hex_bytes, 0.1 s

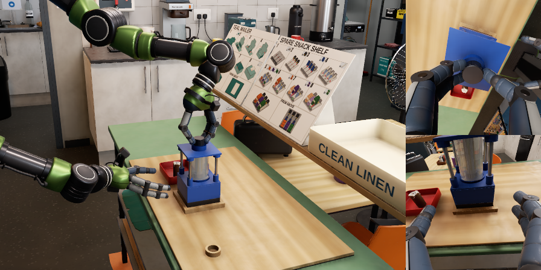R -122 544 1071, 90 28 34, 35 0 -94, 119, tips 0 -69 146, 12 67 147, -12 68 147. L -7 432 1115, 0 100 0, -86 0 -52, 22, tips 0 20 144, 12 -18 146, -12 -18 146. Base. Camera 644, 0 35 94, 100 -1 0

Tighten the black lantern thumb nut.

8008008008008008000F68008008008008008008008008007FD8057FE8027FD7B8F2480084781D8007D58138007D180E800800800
